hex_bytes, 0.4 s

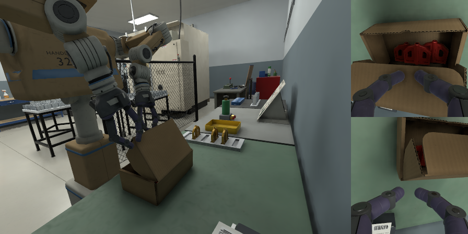R -129 168 405, 27 95 13, 48 -25 84, 14, tips 0 -16 146, 0 15 147. L -113 196 581, 14 91 -39, 59 24 77, 14, tips 0 15 145, 0 -15 147. Base. Camera 377, -2 26 97, 100 8 0

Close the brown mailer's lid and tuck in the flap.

894AB894D7EE918853E2C80080080080080080081184F897800800800E2E8007F2808800800800800800800
